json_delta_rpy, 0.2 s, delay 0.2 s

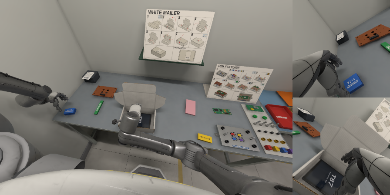R 461 149 933, 14 1 -99, 99 6 14, 104, tips 9 -9 133, 24 112 135, 6 113 136, -11 113 131. L 473 710 914, 0 1 -100, -95 -31 0, 85, tips 10 0 134, 24 -102 135, 7 -102 135, -11 -103 132. Base. Head 10 50. Camera 130 17 1548, 63 10 -77, 17 -99 0

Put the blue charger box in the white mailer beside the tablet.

{"left": {"position": {"x": 0.1, "y": 0.1, "z": -40.6}, "rotation": {"roll": -0.1, "pitch": 0.0, "yaw": 0.4}, "grip": 0.72, "thumb": {"thumb_x": 0.2, "thumb_y": -1.3, "thumb_z": 0.0}, "index": {"index_x": 0.0, "index_y": 2.4, "index_z": 0.0}, "middle": {"middle_x": 0.0, "middle_y": 2.8, "middle_z": 0.0}, "ring": {"ring_x": 0.0, "ring_y": 2.1, "ring_z": 0.0}}}
